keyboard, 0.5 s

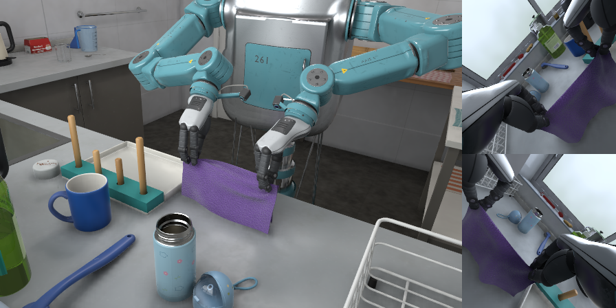R -71 370 714, -8 99 -14, -36 -16 -92, 0, tips 16 35 125, 22 50 126, 5 50 126. L 85 371 620, -9 99 -14, 65 16 74, 0, tips 15 -35 125, 21 -49 125, 5 -51 125. Base. Camera 479, 2 45 89, 100 -4 0

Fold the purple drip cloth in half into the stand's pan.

R> a5 r31 w5 k4 q1 j2 L> a3 r31 w7 k4 q1 j2
